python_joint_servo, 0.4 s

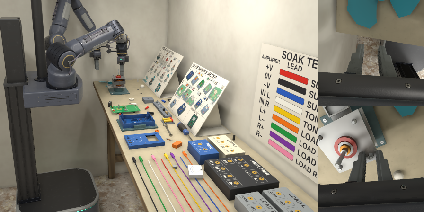R joints -28 81 35 55 -53 73 -91, 475 203 119, 0 0 -100, 38 92 0, 16. L joints 21 20 -11 119 -25 32 -9, 342 381 123, 2 0 -100, 2 -100 0, 23. Torso joints 575. Base. Camera -75 -1843 646, 35 87 -34, 93 -36 3
right.servo_j([-0.489, 1.407, 0.606, 0.958, -0.923, 1.280, -1.581])
right.gripper.move(0.016)
left.servo_j([0.359, 0.353, -0.194, 2.085, -0.436, 0.552, -0.165])
left.gripper.move(0.023)
torso.move(0.575)
base.move(0.000, 0.000, 0.000)

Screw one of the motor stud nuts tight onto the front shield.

right.servo_j([-0.461, 1.430, 0.687, 0.956, -1.004, 1.317, -2.027])
